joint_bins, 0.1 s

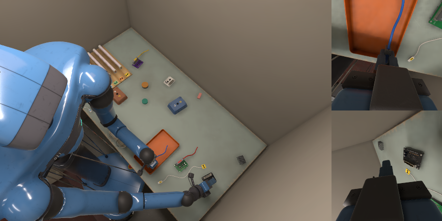R joints -22 29 53 46 -33 35, 686 119 113, 57 65 -50, -33 -38 -87, 0. L joints -26 -16 121 -2 -105 92, 311 113 72, 2 4 -100, 91 -41 0, 13. Torso joints 746. Base. Camera 472 -134 1416, -12 41 -90, 95 30 1

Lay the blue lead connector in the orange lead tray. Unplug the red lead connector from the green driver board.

128 128 128 128 128 128 0 131 128 122 131 133 126 1 128 128 128 128
